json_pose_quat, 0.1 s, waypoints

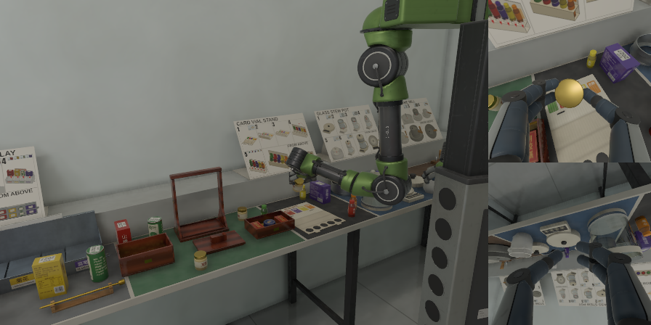R 328 -202 166, 70 4 -71, -6 100 0, 20, tips 0 -19 146, 12 18 147, -12 18 147. L 468 339 167, 78 1 -62, -10 -98 -14, 34, tips 0 26 144, 12 -24 146, -12 -26 146. Base. Camera -869 824 664, 95 -17 -27, -19 -98 -4
{"right": {"position": [0.328, -0.202, 0.166], "rotation": [0.381, -0.029, 0.924, 0.012], "gripper": 0.020, "thumb": [0.000, -0.019, 0.146], "index": [0.012, 0.018, 0.147], "middle": [-0.012, 0.018, 0.147]}, "left": {"position": [0.468, 0.339, 0.167], "rotation": [0.042, -0.898, 0.076, -0.432], "gripper": 0.034, "thumb": [0.000, 0.026, 0.144], "index": [0.012, -0.024, 0.146], "middle": [-0.012, -0.026, 0.146]}, "base": [0.000, 0.000, 0.000]}

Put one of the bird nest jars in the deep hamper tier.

{"right": {"position": [0.328, -0.201, 0.166], "rotation": [0.383, -0.024, 0.924, 0.015], "thumb": [0.000, -0.019, 0.145], "middle": [-0.012, 0.019, 0.147]}, "left": {"position": [0.469, 0.339, 0.168], "rotation": [0.039, -0.899, 0.079, -0.429], "gripper": 0.020, "thumb": [0.000, 0.012, 0.141], "index": [0.012, -0.012, 0.142], "middle": [-0.012, -0.013, 0.143]}, "base": [-0.023, 0.072, 0.047]}
